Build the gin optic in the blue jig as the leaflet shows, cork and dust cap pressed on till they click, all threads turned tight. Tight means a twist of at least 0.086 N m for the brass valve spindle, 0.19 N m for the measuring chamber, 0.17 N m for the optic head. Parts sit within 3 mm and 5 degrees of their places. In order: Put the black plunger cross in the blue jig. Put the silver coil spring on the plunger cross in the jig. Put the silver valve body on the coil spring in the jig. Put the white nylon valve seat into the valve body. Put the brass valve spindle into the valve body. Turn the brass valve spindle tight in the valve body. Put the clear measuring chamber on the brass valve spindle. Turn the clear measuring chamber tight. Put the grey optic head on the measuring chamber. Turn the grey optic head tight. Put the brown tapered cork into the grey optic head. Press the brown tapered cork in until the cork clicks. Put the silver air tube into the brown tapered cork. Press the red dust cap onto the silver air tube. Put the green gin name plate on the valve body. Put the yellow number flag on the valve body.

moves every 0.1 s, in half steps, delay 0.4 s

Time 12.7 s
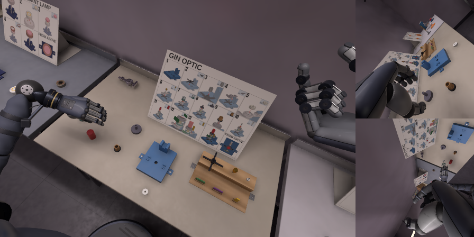C555 R552529301461444573453581536021t515521624i515572625m506544574r490541566l478540560e591584195 L437653346546587514414541530050t515486624i521421625m504421625r488420622l472418610e369651283

R485510553497486591500
R496524553492488591500
R507540553488490591500
R513560554483494591500
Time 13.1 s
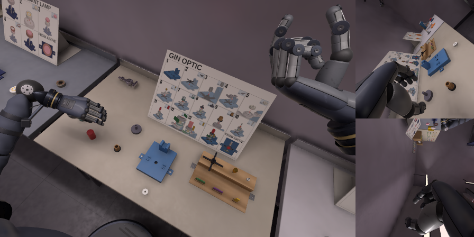C555 R546525314497429570408530527021t515521624i515572625m506544574r490541566l478540560e590595210 L437654347546587514414541530050t515486624i521421625m504421625r488420622l472418610e369651283

R516580553479498587500
R516598553474500583500
R512618551467502577500
R506636546461506572500
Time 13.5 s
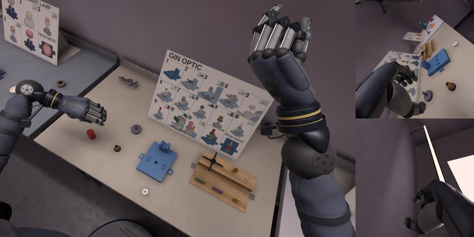C555 R549534326536448577408466520021t515521624i515572625m506544574r490541566l478540560e584610223 L437654346546588514414541530050t515486624i521421625m504421625r488420622l472418610e369651283

R498650539458508564500
R489660530454508558500
R480670520448508551500
R474682508440508541500
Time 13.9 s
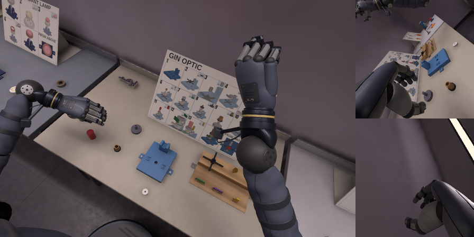C555 R553561337555495583441427535021t515521624i515572625m506544574r490541566l478540560e575625231 L437654346546588514414541530050t515486624i521421625m504421625r488420622l472418610e369651283

R476692494433506527500
R484686477433502514500
R497664468437498504500e514498473 L501500498
R508636462445494500500e525486474
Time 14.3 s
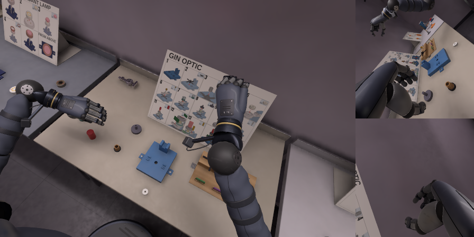C555 R549599341552546572472429565021t515521624i515572625m506544574r490541566l478540560e566635232 L437654346546587514414541530050t515486624i521421625m504421625r488420622l472418610e369651283

R515614456451494496500e525484474
R518598455458494496500e521486477
R516578459463494499500e520486480
R515564463470496499500e515488485
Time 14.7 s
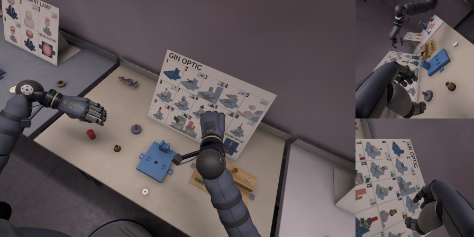C555 R547636334548576544475464590021t515521624i515572625m506544574r490541566l478540560e568636226 L437654346546587514414541530050t515486624i521421625m504421625r488420622l472418610e369651283

R512550468477496498500e512490488
R510538474481498498500e509492491
R507524484487498499500
R504512491
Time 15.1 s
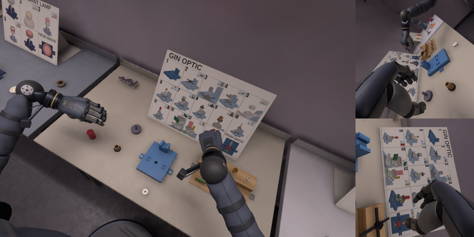C555 R551655324549584523471490595021t515521624i515572625m506544574r490541566l478540560e572634222 L437654346546587514414541530050t515486624i521421625m504421625r488420622l472418610e369651283

R502504496497500501500
hold
hold
hold
